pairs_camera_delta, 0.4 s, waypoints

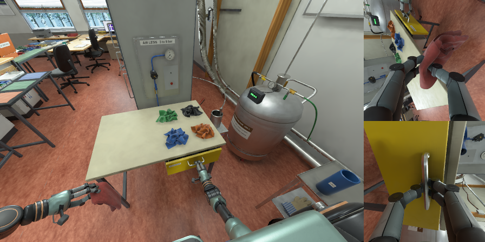R 104 293 868, -28 -51 82, -5 -84 -54, 0, tips 0 -3 143, 12 2 145, -12 2 145. L -389 314 556, 56 7 82, -43 88 22, 2, tips 0 12 146, 12 -7 149, -12 -7 148. Base. Head -15 42. Camera 1508, 0 -74 -67

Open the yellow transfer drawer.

R: position x=+50 y=+105 z=-117 rotation rx=+0.2 ry=+0.0 rz=+0.0 thumb thumb_x=+0 thumb_y=+19 thumb_z=-12 index index_x=+0 index_y=-15 index_z=-8 middle middle_x=+0 middle_y=-14 middle_z=-8 | L: position x=+0 y=+0 z=-1 grip=-2 thumb thumb_x=+0 thumb_y=-26 thumb_z=-15 index index_x=+0 index_y=+24 index_z=-13 middle middle_x=+0 middle_y=+21 middle_z=-11 | base forward=+0 left=+0 turn_left=+0.0
